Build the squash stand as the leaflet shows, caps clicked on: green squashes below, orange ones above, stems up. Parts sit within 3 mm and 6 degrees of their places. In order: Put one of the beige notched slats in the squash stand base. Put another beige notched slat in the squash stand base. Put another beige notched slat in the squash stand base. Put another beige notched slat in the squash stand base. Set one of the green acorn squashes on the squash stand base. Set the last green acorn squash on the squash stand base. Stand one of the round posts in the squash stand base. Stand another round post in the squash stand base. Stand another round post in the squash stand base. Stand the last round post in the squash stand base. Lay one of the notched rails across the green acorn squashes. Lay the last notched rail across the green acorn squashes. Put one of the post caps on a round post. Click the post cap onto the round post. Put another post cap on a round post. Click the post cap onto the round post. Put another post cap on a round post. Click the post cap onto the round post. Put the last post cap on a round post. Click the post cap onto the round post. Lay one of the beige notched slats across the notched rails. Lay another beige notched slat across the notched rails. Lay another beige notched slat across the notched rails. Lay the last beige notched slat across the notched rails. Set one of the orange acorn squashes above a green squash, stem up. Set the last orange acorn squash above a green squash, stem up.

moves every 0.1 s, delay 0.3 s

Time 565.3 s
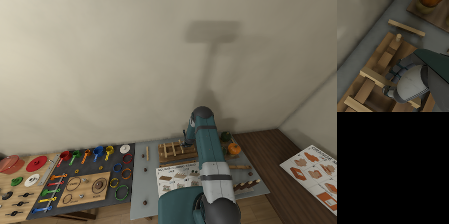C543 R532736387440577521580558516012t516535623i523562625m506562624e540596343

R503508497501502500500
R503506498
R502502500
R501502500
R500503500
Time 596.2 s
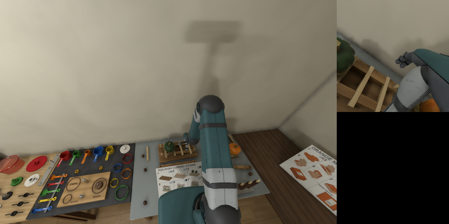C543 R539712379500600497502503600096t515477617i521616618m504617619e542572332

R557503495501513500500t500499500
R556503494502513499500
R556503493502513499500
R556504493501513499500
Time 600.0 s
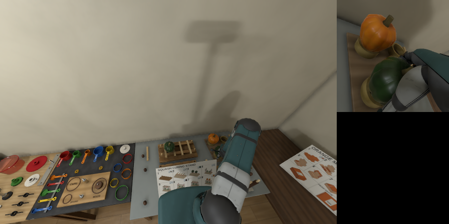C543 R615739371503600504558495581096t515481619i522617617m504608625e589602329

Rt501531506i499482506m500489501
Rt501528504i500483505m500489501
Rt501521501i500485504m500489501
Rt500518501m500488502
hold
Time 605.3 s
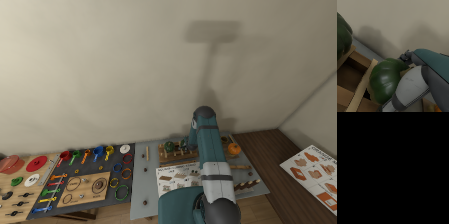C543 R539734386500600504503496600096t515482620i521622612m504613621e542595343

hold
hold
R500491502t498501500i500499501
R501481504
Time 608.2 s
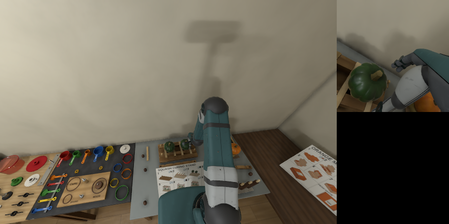C543 R548714381500600502511498599095t516492624i524601626m506602625e546576334

R549497469498514500500t500510500i500491500m500490500
R548498468498514500500t500505501i500499500m500499500
R548498468498514500500t501513500i500495500m500495499
R549498468498515500500t500508500i500493500m500495500
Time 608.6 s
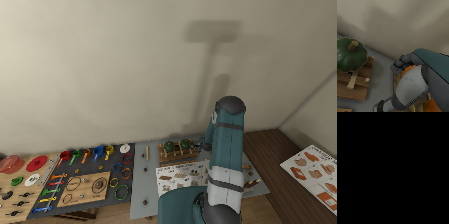C543 R567712368499600499529501596078t515500624i524593626m506593625e558572329

R550498468498515501500t500508499i500490499m500488500
R549498468498515501500t500507499i500490499m500488500
R549498468498515501500t500502500i500495500m500495500
R550498467498515501500t500503500i500495500m500496500
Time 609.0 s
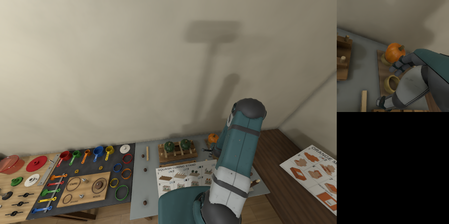C543 R586711355497600497549504587058t515512625i524585626m506586625e571570323

R550499467498515500500t500502500i500498500
R550499467499515500500t500512498i500494499m500493498
R549499467499515501500t500503500i500498500m500498500
R549499467498515501500t500510499i500494500m500495499
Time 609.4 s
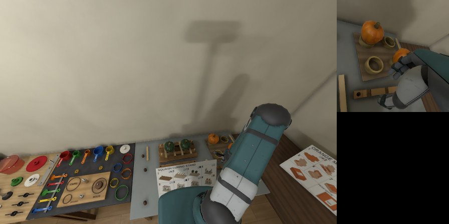C543 R606710342495600495567507574046t515516624i524576625m506577625e583568313

R549499466498514501500t500495501i500502501m500502501
R549499466498513501500
R548500466499513501500
R548501467499512501500
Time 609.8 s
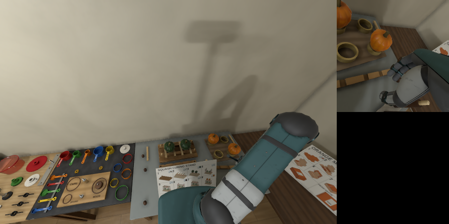C543 R623710330492600495579509560035t515523624i524573625m506573625e593568303

R546501468499511502500m500501500
R537502473499508501500
R526503480499506500500
R514503489
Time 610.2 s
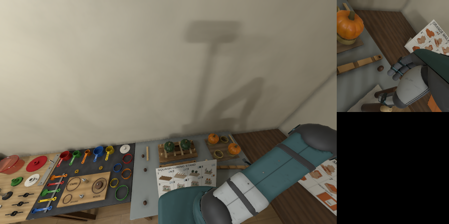C543 R644710315488599495590513542041t515519624i524575626m506575625e602570292

R505501496500501500500
hold
hold
R500500499
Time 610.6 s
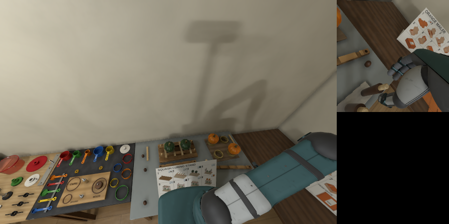C543 R654711309487599495593514535042t515518624i524575626m506575625e606573287

hold
R500500499
hold
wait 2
R500509500
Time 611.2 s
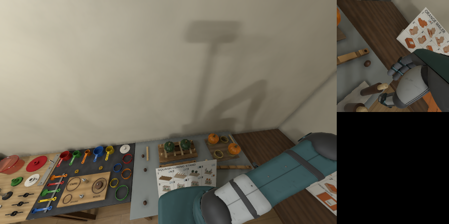C543 R654711308487599495593514535042t515518624i524575626m506575625e606573286

R500519501
R500527501
R500530501
R500528500
R500522500
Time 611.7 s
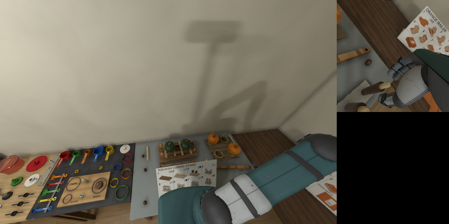C543 R654714308487599495593514535042t515518624i524575626m506575625e608576287

R500512500
R500504500
hold
Rt500505500i500494500m500495500
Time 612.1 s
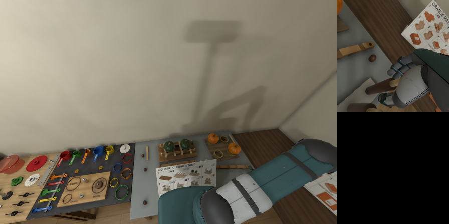C543 R654726308487599495593514535042t515518624i524575626m506575625e613585289

hold
Rt500505500i500494500m500495500
Rt500504500i500494500m500495500
Rt500504500i500494500m500495500
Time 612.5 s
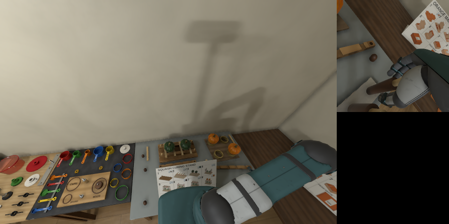C543 R654727309487599495593514535037t515520624i524572626m506573625e613586289

Rt500504500i500494500m500495500
Rt500504500i500494500m500495500
Rt499505500i500494500m500495500
Rt499505500m500495500
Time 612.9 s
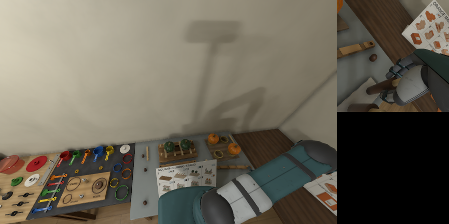C543 R654727309487599495593514535025t516526624i524565626m506567625e613586289

Rt500502500i500497499m500499500
Rt501508497i499495498m500497498
Rt502516495i498492497m500494497
Rt502520493i498491496m500492496
hold
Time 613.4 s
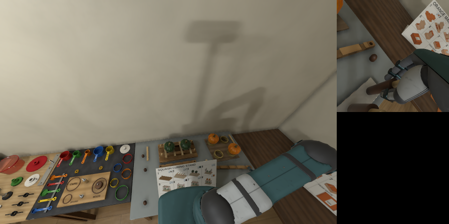C543 R654727309487599495593514535019t515527625i524560626m506562626e613586289

Ri498490497m500491497
Rt502518495
hold
R499499500
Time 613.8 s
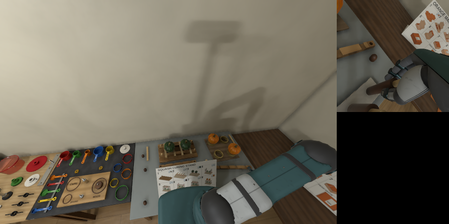C543 R654727309487599495593514535017t515530624i524560625m506562625e613586289

R499494500
R500488500
R500484500
R499481500
R492480504499497500500
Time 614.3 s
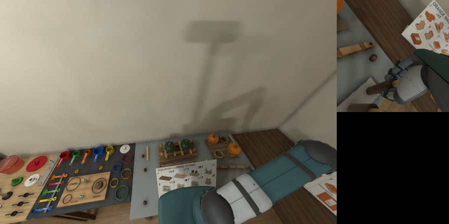C543 R654726309487599495593514535017t515529624i524559626m507562625e613586289

R484479509499495500500
R471482518498491500500
R459486526498487500500
R452489530498485500500
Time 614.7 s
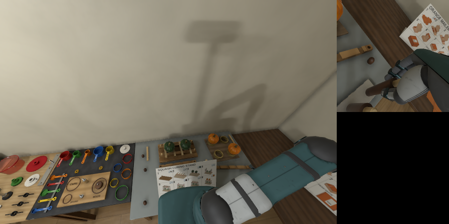C543 R653720309487599495593514535016t515530624i524559626m507562625e609579288

R451490531498484500500
R450490531498484501500
R450489531499485501500
R450489532499485501500
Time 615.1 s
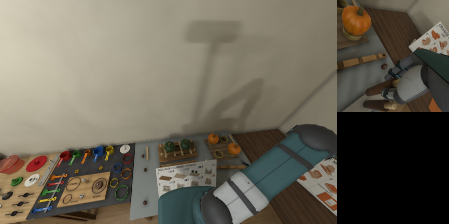C543 R638713318489599490585514551016t515530624i524559626m507562625e601571295

R450489532499485501500
R449489531499485502500
R449489532499485502500
R449489531500485501500
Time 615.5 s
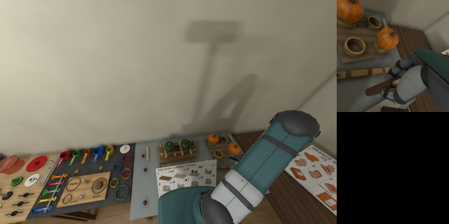C543 R618708330492599486571516569016t515530624i524559626m507562625e590565303

R448489531500485501500
R447489530500485501500
R447489530500485501500
R447488530501485501500t503518494m499491495
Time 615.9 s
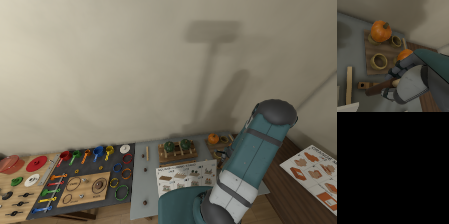C543 R598703342494598483554518582016t515530624i524559626m507562625e577560310

R447489529501486501500
R446489529502486501500
R446489528502487501500
R446489528502487501500
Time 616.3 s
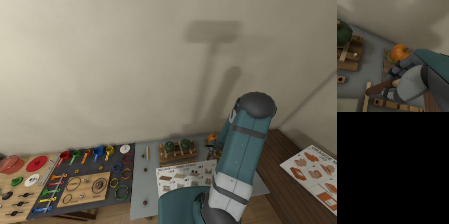C543 R577699354497598482534518592016t516530624i524559626m507562625e563557314

R446489528502487501500
R446490528502488501500
R446491527502488501500
R445492527503488501500
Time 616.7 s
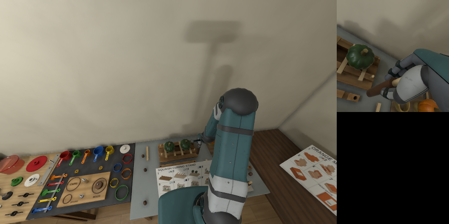C543 R556694365500599484515516598016t516530624i524560626m506562625e550555316

R445492526503489501500t501518494m500491496
R445494525503490502500
R445497524502490502500
R445500522502490501500
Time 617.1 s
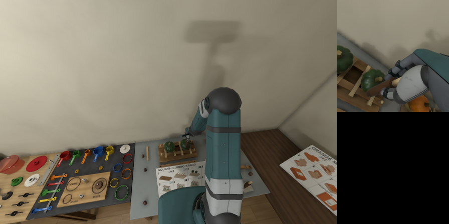C543 R535690377502599487497513599016t516530624i524560626m506562625e539555317

R444504519502490501500
R444511514501490501500
R446518509500491501500
R449527503498491500500
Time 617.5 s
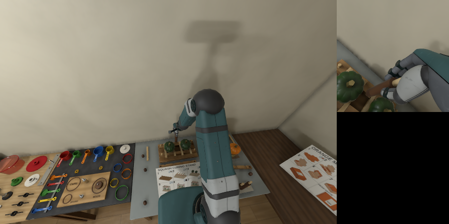C543 R513689387502599490482510598016t516530624i524560626m507562625e529558320

R455533497497492500500
R467531495498494500500
R480525495499496500500
R491514497
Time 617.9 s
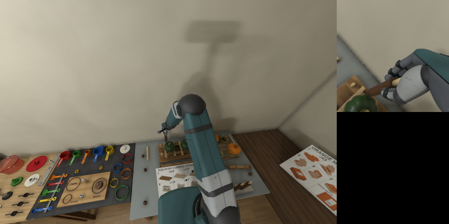C543 R491696392504599489468512594016t516530624i524560626m507562625e518567325

Rt500518495
hold
hold
R500501499501501501500
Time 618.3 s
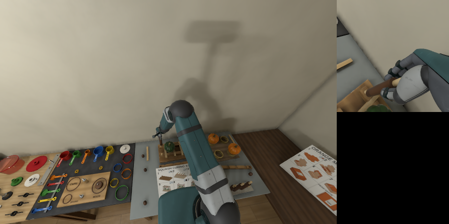C543 R482706390505599487462514592016t516530624i524560626m507562625e512576329

R500503499502502502500
R500505499502502503500
R500506500
R500506500
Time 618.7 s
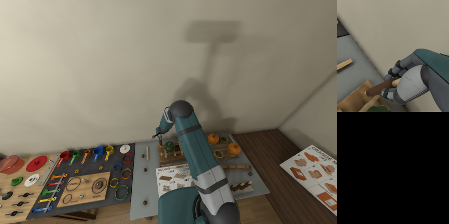C543 R482707390504599488463513592016t515529624i524559626m507562625e512576329

R500505500500500500500
R501505500
R501505500
R500505500
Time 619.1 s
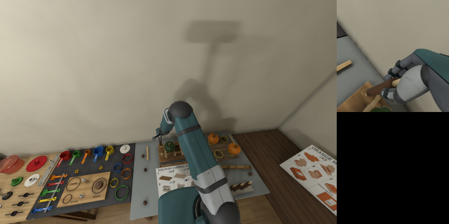C543 R481709390502599490464510593016t515529624i524559626m507562625e511577330

R500505500
R500505500
R500505501
R500505500
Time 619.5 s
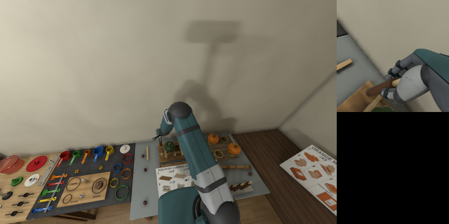C543 R482711390502599490464510593016t515529624i524559626m507562625e511579330

R500505500
R500505500
R500505500
R501504500
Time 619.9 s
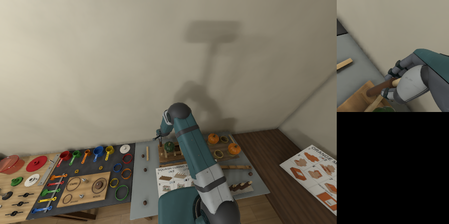C543 R482714390502599490464510593016t515529624i524559626m507562625e511581331

R500502500
hold
hold
hold
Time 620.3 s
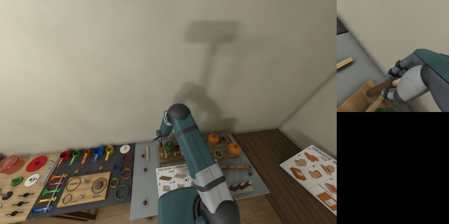C543 R481715390502599490464510593016t515529624i524559626m507562625e510582332

R500500500
hold
hold
Rt502518494i499491497m499492497
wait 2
R500500500
hold
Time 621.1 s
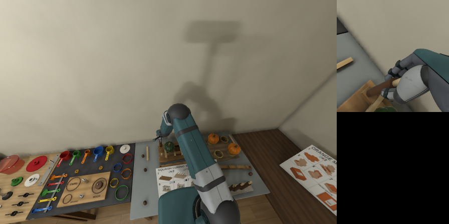C543 R481715390502599490464510593016t515529624i524559626m507562625e510582332

Rt502513496i498493497m500493497
Rt500504499i499498499m500498499
Rt500499500i500501500m500501500
Rt500497500i500503500m500503500
Rt500496500i500505500m500505500
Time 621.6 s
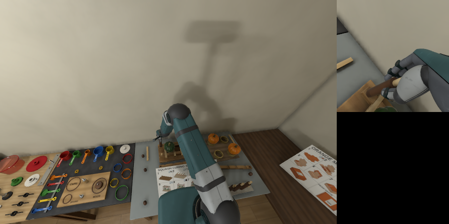C543 R481715390502599490464510593016t515530624i525559626m506562625e510582332

Rt500490500i501513500m500512500
Rt500493500i500512500m500508500
Rt500496500i499508500
hold
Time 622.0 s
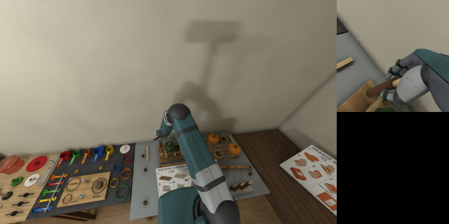C543 R481715390502599490464510593024t515526624i524563626m506566625e510582332

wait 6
R500500501
hold
hold
hold
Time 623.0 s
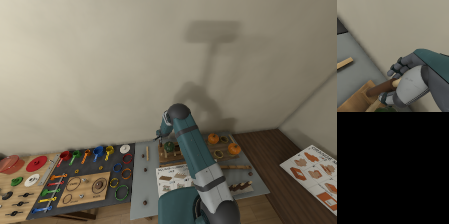C543 R481716390502599490464510593039t515520624i524573626m506573625e510582332

R501494499
R501488499
R501482500
R500479500
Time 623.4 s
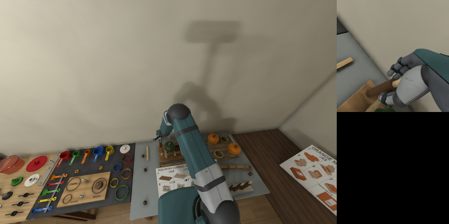C543 R481716390502599490464510593039t515520624i524573626m506573625e510583332

R500477500
R501478499
R507481497500501500500
R515484495500503500500
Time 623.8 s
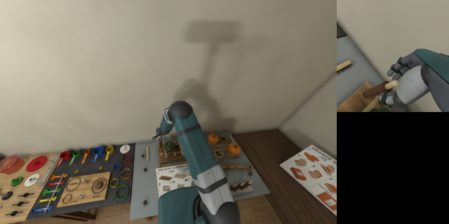C543 R482707390502599490464510593038t515520624i524573626m506573625e511577330

R529493490500505500500
R541502485501507500500
R549507482501508500500
R551507481500509500500m500501500
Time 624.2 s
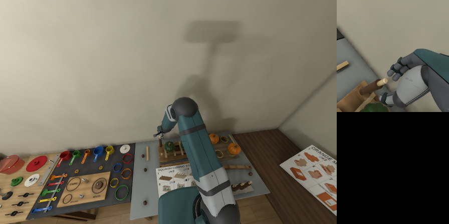C543 R486700389501600490467510594038t515520624i524573626m506573625e514570326

R552506480500510500500
R553504480500510499500
R554503482499511499500
R554502484499512499500t500499500i500501500
